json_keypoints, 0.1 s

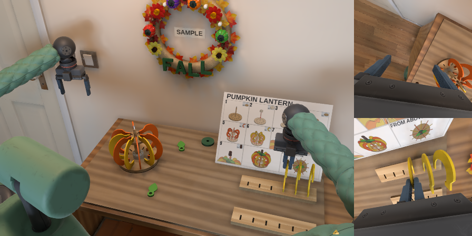R 800 -335 150, -1 0 -100, 28 -96 0, 8. L 639 574 265, 0 0 -100, 42 -91 0, 110. Camera -173 -580 1022, 66 49 -57, 57 -82 -5
{"right": {"points": [800.2, -335.0, 270.0, 795.6, -321.6, 150.1, 803.5, -348.3, 150.0]}, "left": {"points": [638.7, 574.5, 384.8, 666.6, 515.3, 265.1, 611.4, 633.0, 264.6]}}

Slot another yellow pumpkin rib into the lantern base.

{"right": {"points": [800.4, -335.4, 270.1, 797.0, -325.5, 150.1, 802.7, -344.9, 150.1]}, "left": {"points": [638.8, 574.3, 385.0, 666.7, 515.1, 265.2, 611.6, 632.8, 264.7]}}
